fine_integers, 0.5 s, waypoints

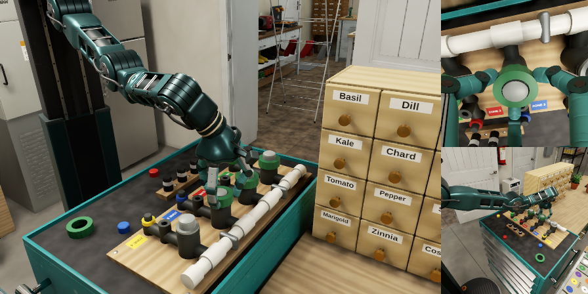R 693 64 80, 0 -1 -100, -40 -91 1, 51, tips 0 -32 152, 30 17 152, -30 17 152. Base. Camera 1226 -330 504, -73 54 -42, 61 79 -4
69332,6397,7979,30642,-6463,2,5141,0,-3243,15171,3010,1738,15218,-3016,1741,15201,0,0,0

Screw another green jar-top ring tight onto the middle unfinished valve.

69345,6340,7348,27573,-14870,-84,3653,0,-1832,14661,1098,688,14486,-1107,694,14471,8,0,2
